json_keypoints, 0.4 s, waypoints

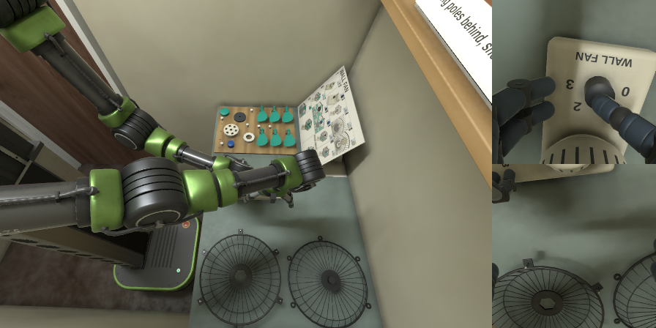R 615 25 189, 0 0 -100, 100 0 0, 126, tips 0 -75 146, 12 74 147, -12 74 147. L 517 131 64, 2 -3 -100, -5 100 -3, 30, tips 0 24 144, 12 -24 146, -12 -24 146. Base. Camera 545 -242 877, -1 51 -86, 100 3 0
{"right": {"points": [614.6, 25.1, 309.4, 541.5, 24.9, 189.4, 687.6, 25.0, 189.3], "thumb": [0.0, -74.8, 145.6], "index": [11.5, 73.6, 146.7], "middle": [-11.5, 73.6, 146.7]}, "left": {"points": [515.4, 134.0, 183.9, 516.0, 156.0, 63.3, 518.4, 105.7, 64.7], "thumb": [0.0, 23.8, 143.7], "index": [11.5, -23.8, 146.3], "middle": [-11.5, -23.6, 146.4]}, "base": [0.0, 0.0, 0.000]}

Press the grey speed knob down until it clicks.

{"right": {"points": [616.5, 25.4, 309.0, 543.1, 25.1, 189.2, 689.2, 25.1, 188.8]}, "left": {"points": [511.0, 136.1, 187.4, 515.4, 153.8, 66.3, 517.5, 105.3, 69.1], "thumb": [0.0, 22.7, 144.8], "index": [11.5, -21.3, 145.8], "middle": [-11.5, -21.1, 145.9]}, "base": [0.1, -0.2, 0.000]}
